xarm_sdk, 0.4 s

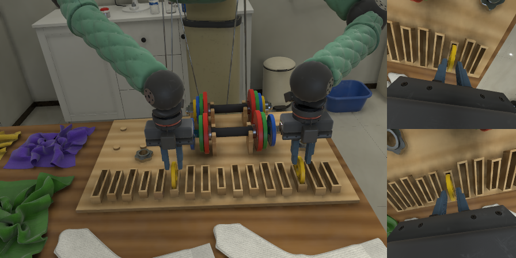R 873 161 87, 0 0 -100, -28 96 0, 22. L 784 468 87, 0 0 -100, -28 96 0, 22. Camera 1484 443 613, -79 -29 -54, -30 95 -7
right.set_servo_cartesian([872.7, 161.2, 86.9, -179.9, -0.1, -164.0])
right.set_gripper_position(171)
left.set_servo_cartesian([783.8, 468.0, 87.3, -180.0, -0.1, -164.0])
left.set_gripper_position(171)

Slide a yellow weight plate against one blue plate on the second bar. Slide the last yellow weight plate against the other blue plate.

right.set_servo_cartesian([873.2, 160.3, 79.5, -180.2, 0.1, -163.6])
right.set_gripper_position(1)
left.set_servo_cartesian([784.3, 467.9, 79.3, -180.0, -0.1, -163.9])
left.set_gripper_position(1)
